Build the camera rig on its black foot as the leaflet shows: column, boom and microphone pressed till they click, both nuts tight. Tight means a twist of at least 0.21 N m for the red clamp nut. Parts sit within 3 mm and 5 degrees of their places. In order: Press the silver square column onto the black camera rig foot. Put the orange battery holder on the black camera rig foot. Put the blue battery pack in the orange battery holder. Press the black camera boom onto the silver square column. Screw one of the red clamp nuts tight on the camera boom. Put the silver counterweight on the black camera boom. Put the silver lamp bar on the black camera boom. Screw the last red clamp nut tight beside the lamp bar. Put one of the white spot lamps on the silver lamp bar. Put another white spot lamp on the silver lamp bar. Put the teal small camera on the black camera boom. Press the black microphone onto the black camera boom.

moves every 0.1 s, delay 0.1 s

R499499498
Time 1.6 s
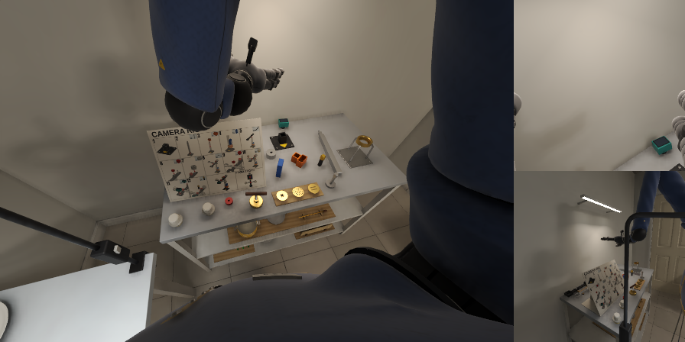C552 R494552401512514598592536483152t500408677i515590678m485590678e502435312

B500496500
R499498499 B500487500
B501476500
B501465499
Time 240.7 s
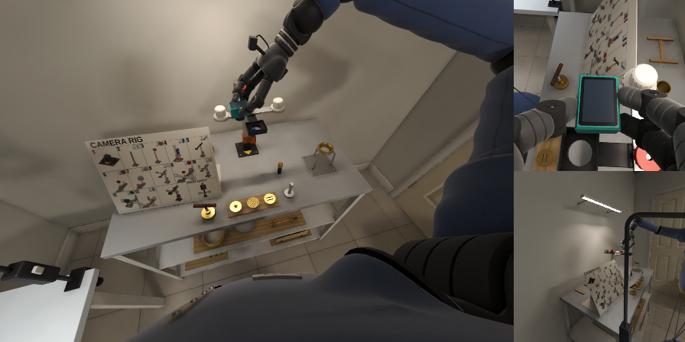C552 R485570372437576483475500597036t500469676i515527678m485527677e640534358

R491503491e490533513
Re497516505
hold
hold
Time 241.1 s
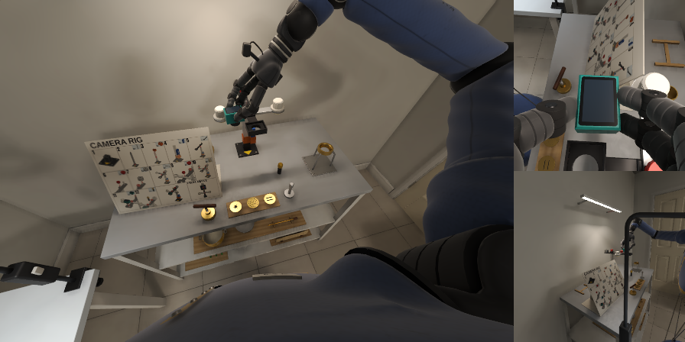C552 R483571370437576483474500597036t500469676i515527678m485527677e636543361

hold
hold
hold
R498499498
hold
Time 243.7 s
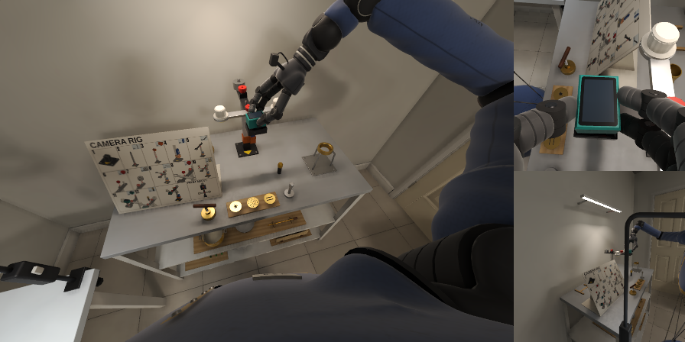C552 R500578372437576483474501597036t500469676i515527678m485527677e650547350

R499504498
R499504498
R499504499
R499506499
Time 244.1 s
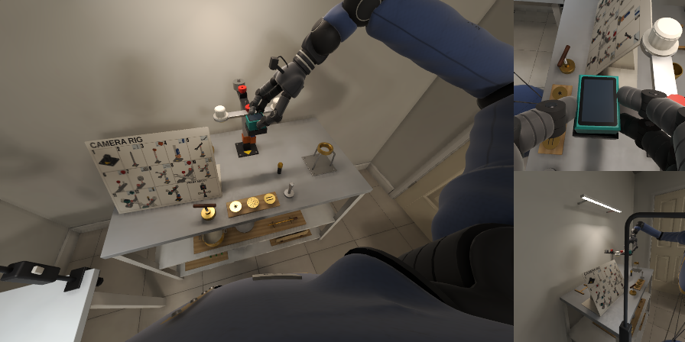C552 R500580372437576483474500597036t500469676i515526678m485527677e650548350

R499508499500500500500
R499497499
hold
hold
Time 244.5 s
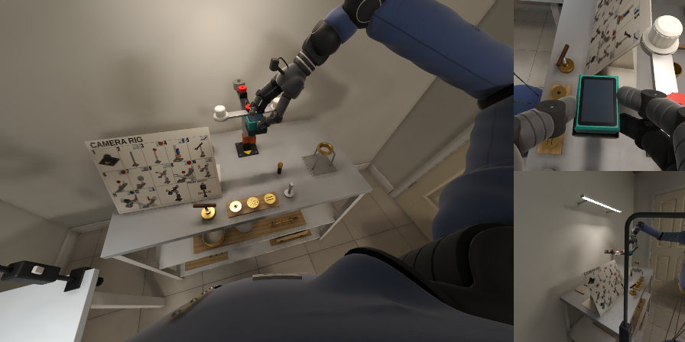C552 R500580372437576484475500597036t500469676i515526678m485527677e651548349

hold
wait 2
R499499498t500513497i500489497m500490498
Rt500499500i500499500m500499500
Rt500499500i500501500m500501500
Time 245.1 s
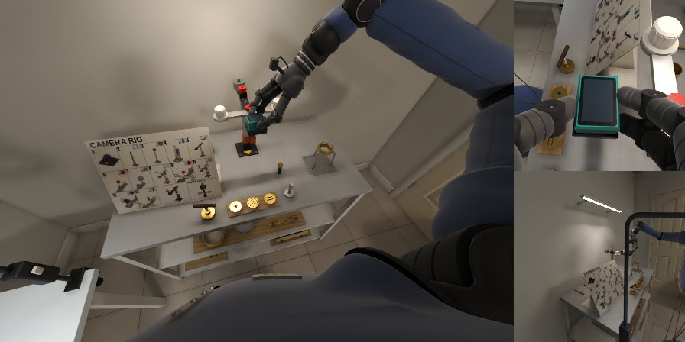C552 R500580372437576483475500597038t500467676i515527678m485528678e651548349

Rt500498500i500503500m500502500
R499499498t500497500i500504500m500504500
Rt500492500i500510500m500509500
Rt500493500m500509500
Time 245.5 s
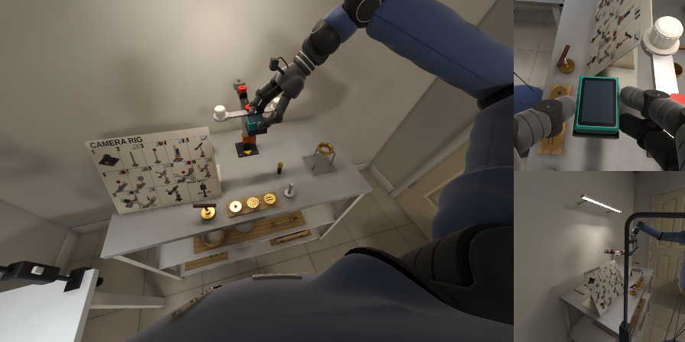C552 R500580372437576483474500597051t500461676i515535678m485535678e651548349

Rt500497500
Ri500503500
R500495499
R502490499
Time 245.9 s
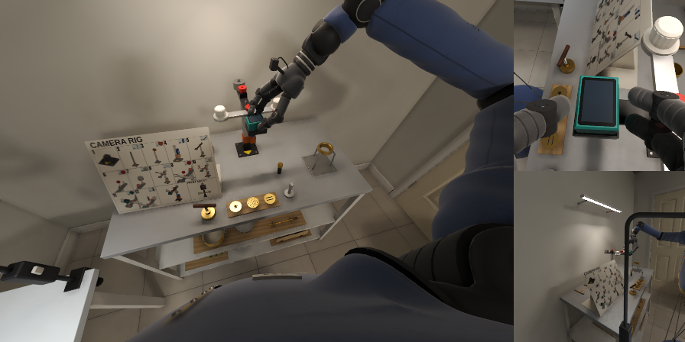C552 R501579372437575483474500597057t500460676i515539678m485539678e651548349

R507481498500499499500
R514474495501498497500
R523476490502496494500
R531485486503494491500
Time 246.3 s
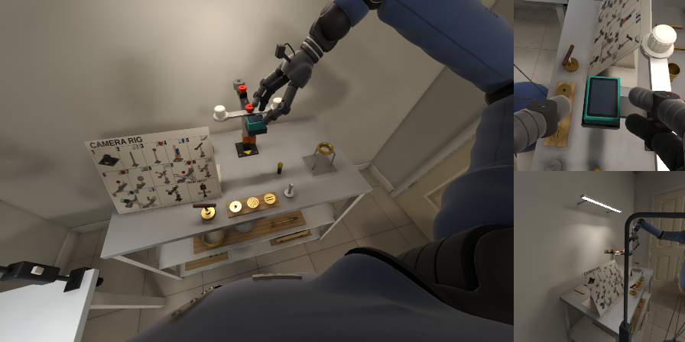C552 R507571370440578483472500596057t500460676i515539678m485539678e652543348

R534501487503493490500e511479487
R534516490503492489500e514473483
R534528493504492489500e514474481
R532535496504492489500e510477484
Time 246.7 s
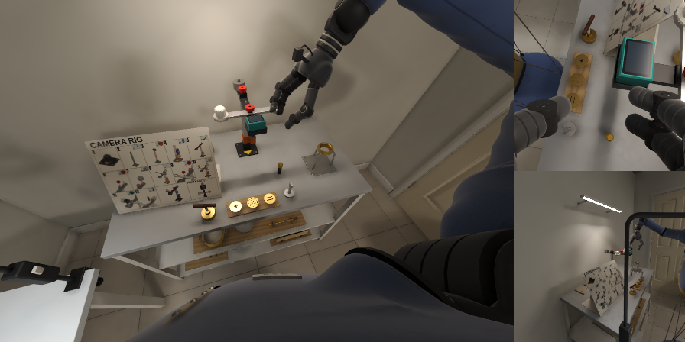C552 R522577366454587481461499592057t500460676i515539678m485539678e657533341

R531539498505492488500e507477487
R529540499506492488500e504478490
R525541501506492489500e501478493
R520543503506493489500e496476498
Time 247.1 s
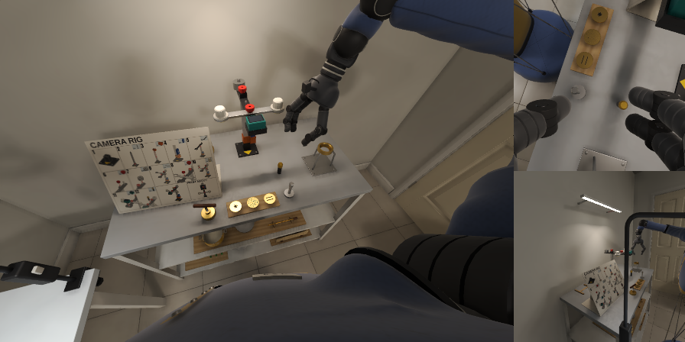C552 R536596367470594483450500587057t500460676i515539678m485539678e659523337

R511545507507493489500e486475508
R502545510507492490500e477476517
R491544514507492490500e467487530
R481541516508493490500e460494538
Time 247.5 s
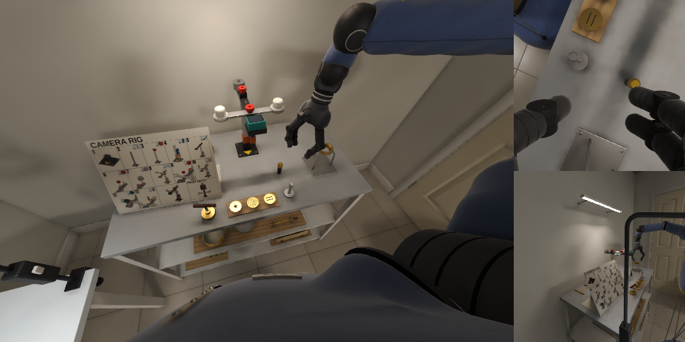C552 R538616372486598489441501580057t500460676i515539678m485539678e648513345

R474537516508493491500
R471531516508493492500
R474523512507495494500
R481514507505497497500
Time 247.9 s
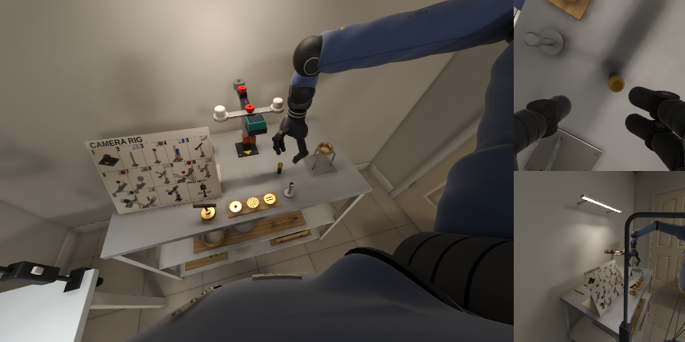C552 R528631379499600498433501574057t500460676i515539678m485539678e629512361

R490506502503498499500
R496501500
hold
hold
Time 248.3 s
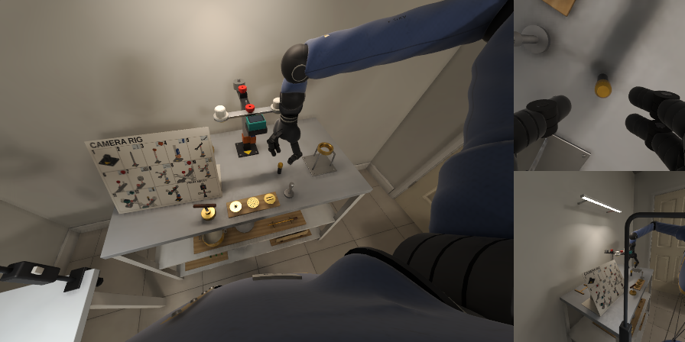C552 R526633380500600500432500573057t500460676i515539678m485539678e625513363

hold
hold
R499505498t500504500i500495500m500495500
R498513497
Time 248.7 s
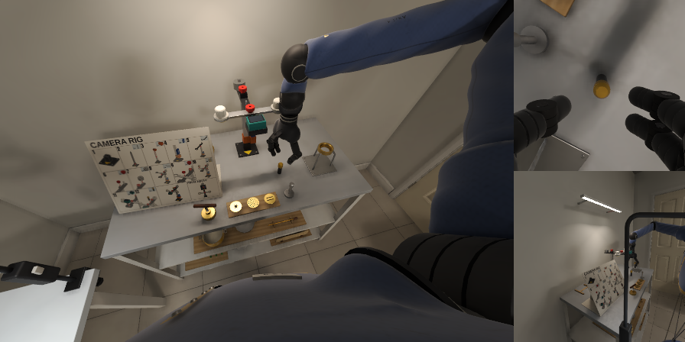C552 R525634380500600500432500573055t500461676i515538678m485538678e625514364

R498520498t500504500i500495500e498511505
R499523499t500504500i500495500m500495500e498512505
R499521498t500504500i500495500
R499517498t500504500i500495500m500496500
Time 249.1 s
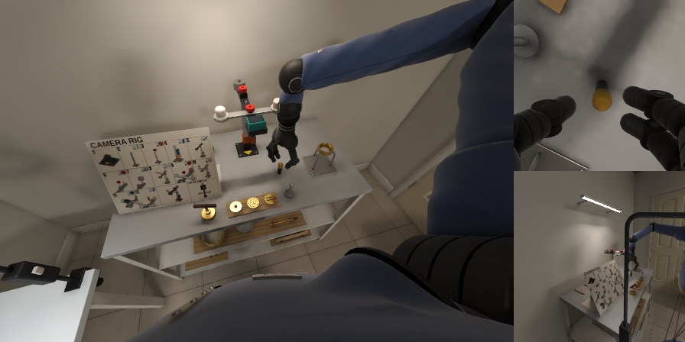C552 R525644379500600500432500573043t500466676i515531678m485532678e623519366

R499511498t500504500i500495500m500496500
R499506498t500504500i500495500m500496500
Rt500504500i500495500m500496500
Rt500504500i500495500m500496500
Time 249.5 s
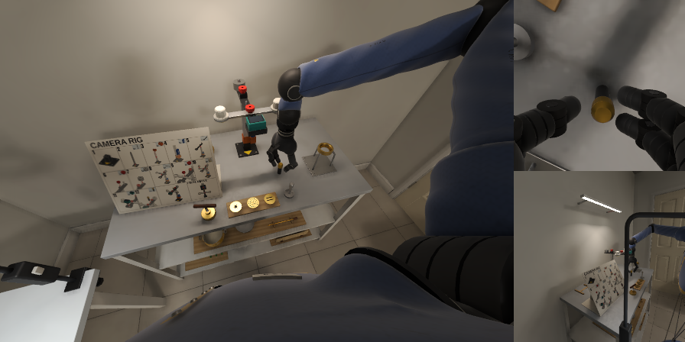C552 R525647379500600500432500573033t500471676i515525678m485527678e623521367

Rt500504500i500495500m500496500
Rt500504500i500495500m500496500
Rt500504500i500495500m500496500
Rt500504500i500495500m500496500
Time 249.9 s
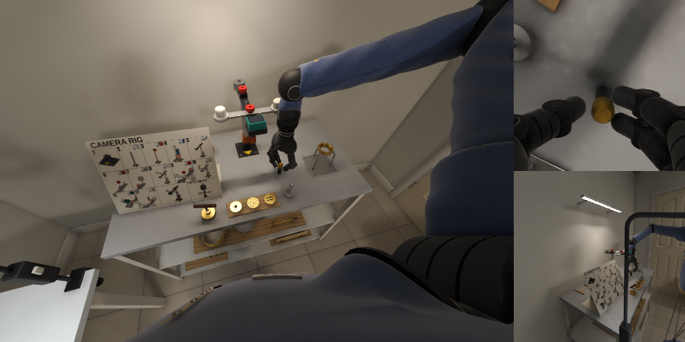C552 R525647379500600500432500573023t500476676i515519678m485522678e623521367

Rt500504500i500495500m500496500
Rt500504500i500495500m500496500
Rt500504500i500495500m500496500
Rt500501500i500495500m500496500
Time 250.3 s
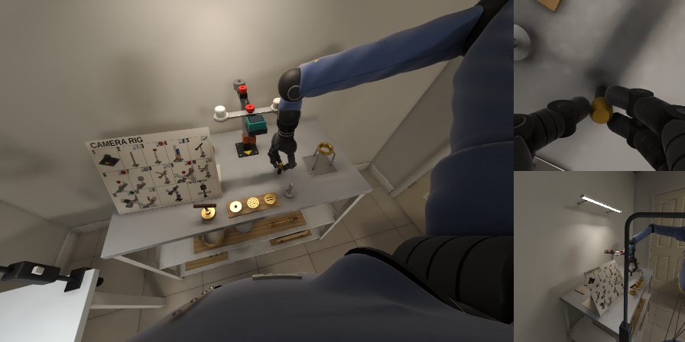C552 R525647379500600500432500573014t500480676i515514678m485518678e623521367

Rt500504499i500496499m500497499
Rt500514494i500490495m500490496
Rt500524489i500483492m500484493
Rt500525488i500481491m500481492
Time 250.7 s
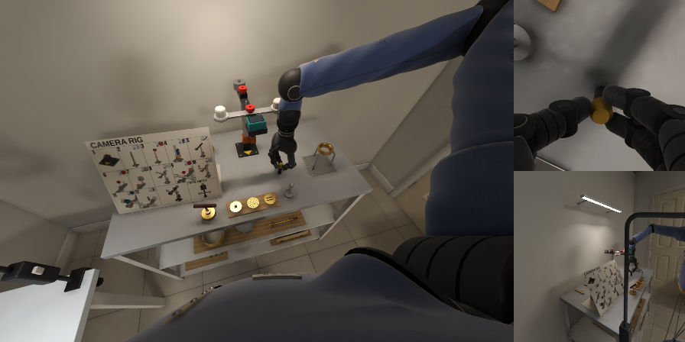C552 R525647379500600500432500573009t500483675i515511677m485517678e623521367

Rm500480491
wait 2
R500496499
R500491499
R503482496500501500500
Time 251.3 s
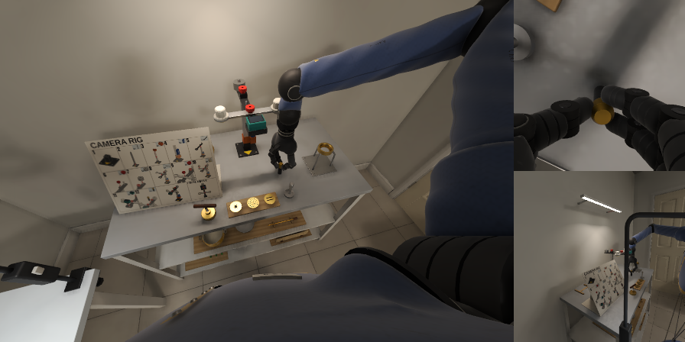C552 R525646379500600500432500573008t500483675i515511677m485517677e623520367

R508474492e513488488
R514465487e522482481
R516459483500501500500e526481477
R515453484500502500500e524481476
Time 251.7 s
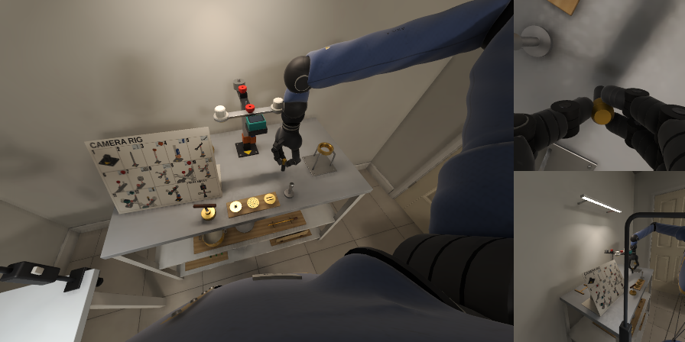C552 R530634375499600500433499574008t500483675i515511677m485517677e632513359

R511450487e519479478
R504447491499502499500e512477482
R498445495e506475485
R494445498500502499500e501473487
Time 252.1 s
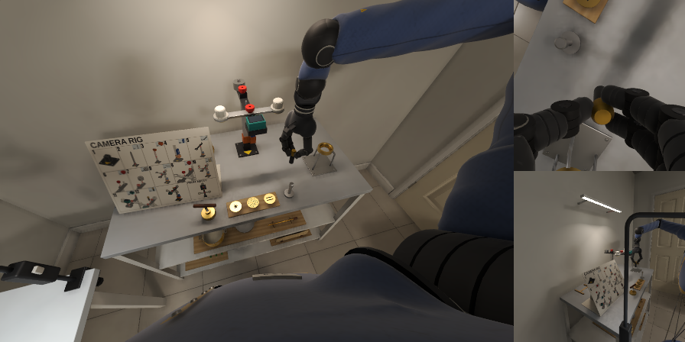C552 R534612371499600501435499576008t500483675i515511677m485517677e637502351

R490445501500502500500e496473489
R486447504499502500500e491474493
R483448507500502499500e487473496
R479450509500502499500e482474499
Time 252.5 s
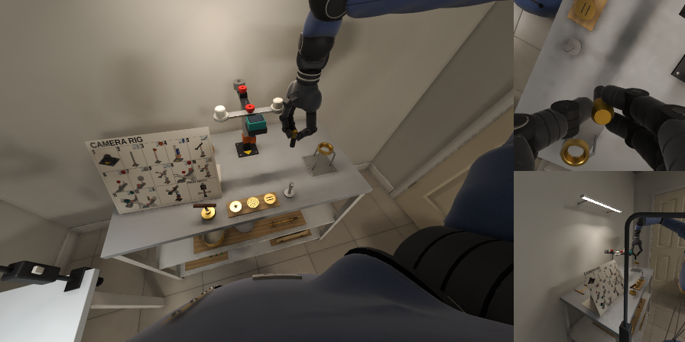C552 R530589372499600501437498578008t500483675i515511677m485517677e633489347

R476451511500502500500e479473499
R473455515500502500500e473460492
R470459518500502500500e465446484
R468464523e459443482
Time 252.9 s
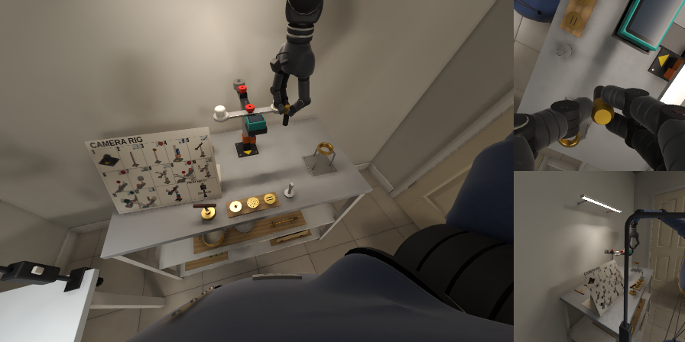C552 R517567379499600501439499580008t500483675i515511677m485517677e620471343

R466470527501502500500e456450484
R466481532e457470497
R466492536501502501500e460490512
R469503538501502501500e465502520
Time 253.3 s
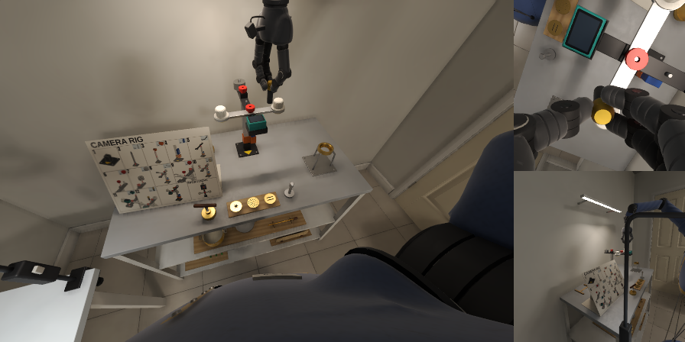C552 R505559391499600501441499581008t500483675i515511677m485517677e600455342

R473511535502502501500e469508522
R480511526m500479491
R487508515
R494504506
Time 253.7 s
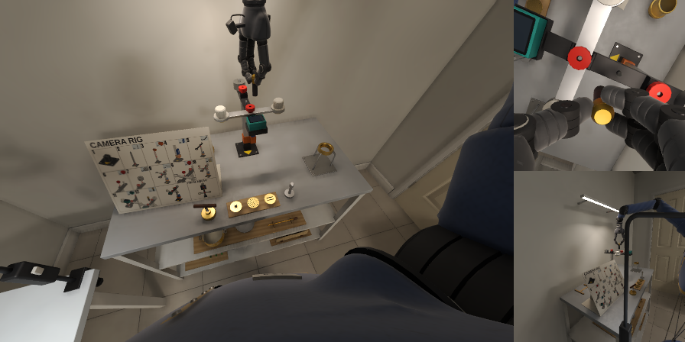C552 R495563404499600501443498582008t500483675i515511677m485517677e589458348

R498501500501500500500
hold
hold
R493501499501500500500
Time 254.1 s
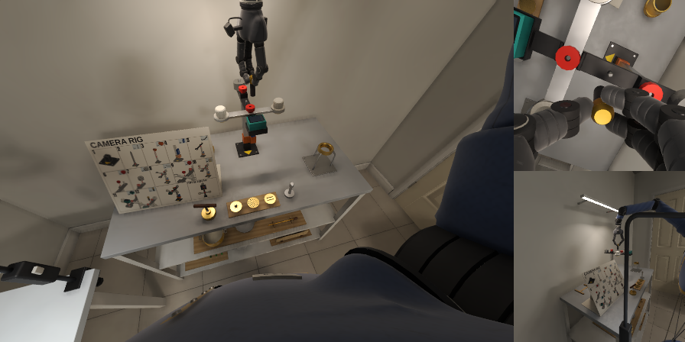C552 R494564406499600502443498582008t500483675i515511677m485517677e589458349

R487504498
R484507498501500499500
R485509498501500499500
R491508498501500500500e493503505
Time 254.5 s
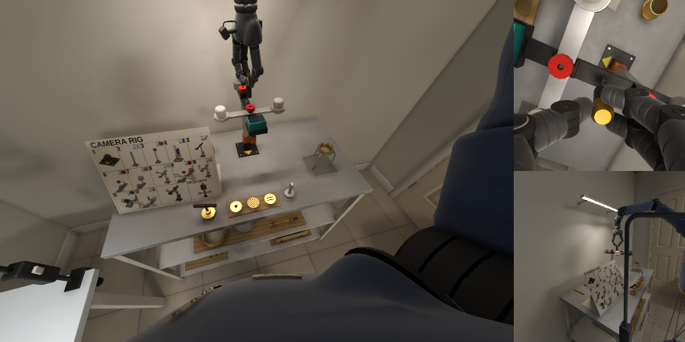C552 R489566406499600503443497582008t500483675i515511677m485517677e584459352

R497505498
hold
R500500498
hold
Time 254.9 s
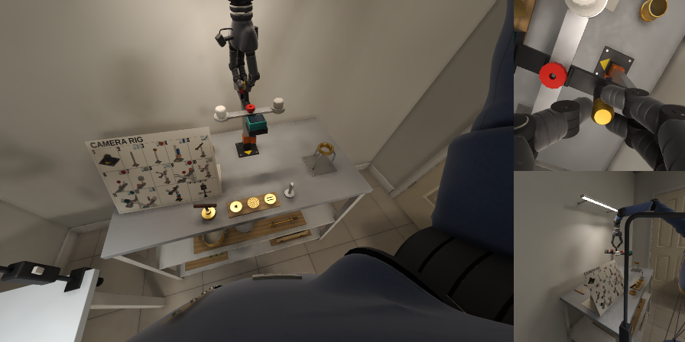C552 R488569405499600504443497582008t500483675i515511677m485517677e584460352

R498499499
hold
hold
R500500498
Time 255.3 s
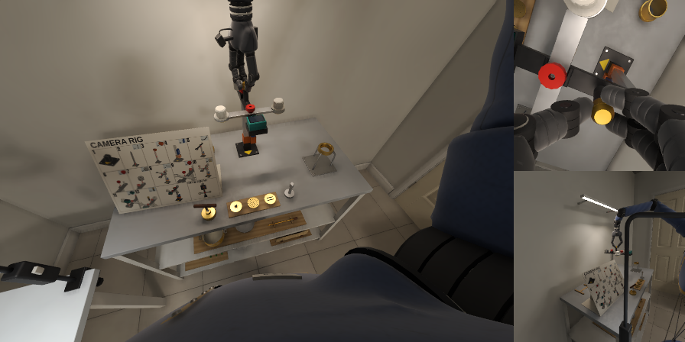C552 R487569405499600504443497582008t500483675i515511677m485517677e584460352

R500502498
R499503499
R499503499
R499504498
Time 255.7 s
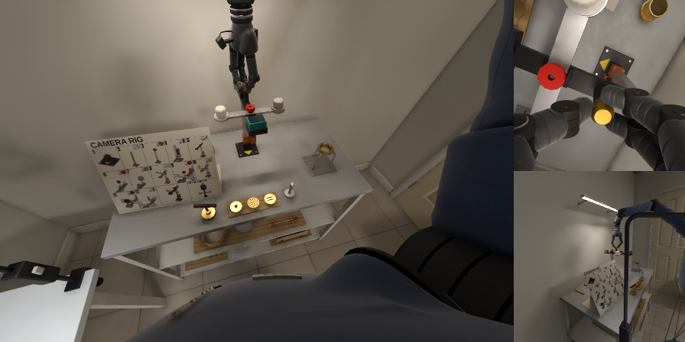C552 R488570405499600504443497582008t500483675i515511677m485517677e584461353

R499504498
R499504499m500478490
R499504499
R499504499
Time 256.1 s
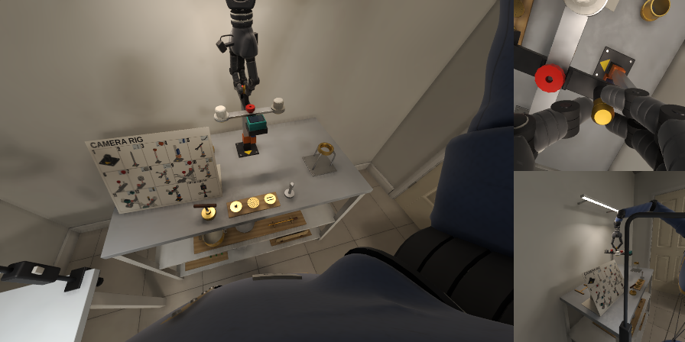C552 R488572405499600504443497582008t500483675i515511677m485517677e584462354

R499506499
R499508499
R499510499i500484493
R499499499t500523489i500482492m500481492
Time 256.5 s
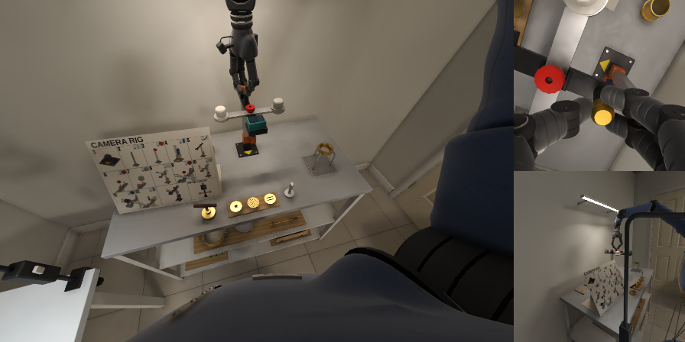C552 R487573406499600504443496582008t500484675i515510677m485517677e584462355

hold
hold
hold
hold
hold
